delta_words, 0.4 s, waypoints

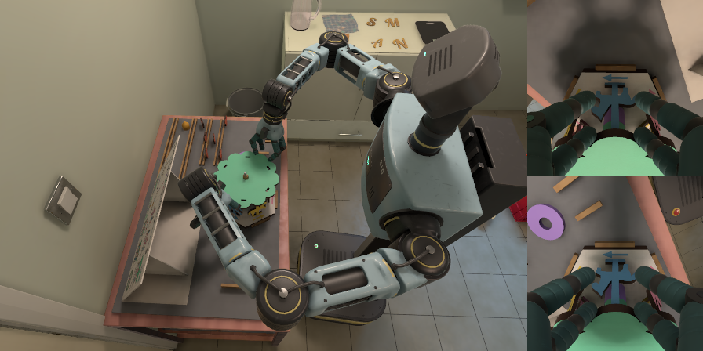R 6 788 591, -14 97 -21, 85 1 -53, 34, tips 18 -25 131, 19 25 131, -19 26 131, -19 -25 131. L -121 789 391, 14 96 23, -84 -1 54, 33, tips 19 25 131, 19 -24 131, -19 -25 131, -19 26 131. Base. Camera 936, 0 84 54, 100 0 0

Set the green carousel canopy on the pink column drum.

R right 2 away 2 tipaway 0 close 1t500500500i500500500m500500500r500500500 L left 2 near 2 tipaway 0 open 1t500500500i500500500m500500500r500498500
